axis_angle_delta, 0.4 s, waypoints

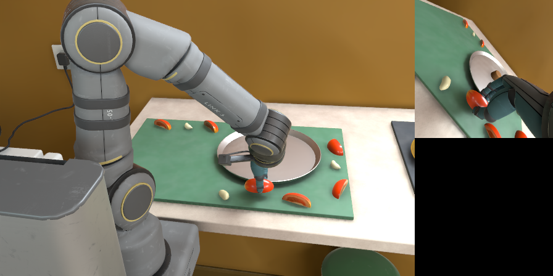R 276 -212 928, 0 0 -100, 99 11 0, 15, tips 13 25 104, 18 52 105, 3 52 105. Base. Camera -423 -284 1461, 83 22 -51, 22 -97 -5

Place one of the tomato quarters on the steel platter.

position: 7.4 3.1 3.0; rotation: 0.06 -0.04 -1.00 2.8; gripper: 0.0; thumb: 0.0 0.6 -0.1; index: 0.0 -0.3 -0.1; middle: 0.0 -0.2 -0.1
base: 0.0 0.0 0.0
